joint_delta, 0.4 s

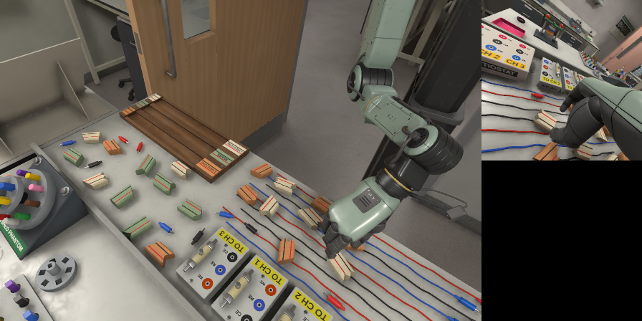R joints -116 5 104 -32 -90 58, -40 475 70, -1 0 -100, 61 80 -1, 25, tips 20 25 148, 20 87 150, 8 53 90, -13 48 80. Torso joints 817. Base. Camera 26 851 637, 32 -62 -72, -87 -49 3

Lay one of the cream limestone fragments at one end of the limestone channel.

R519490497504527486501t500500500i500501499m500500500r500501500 B500500500
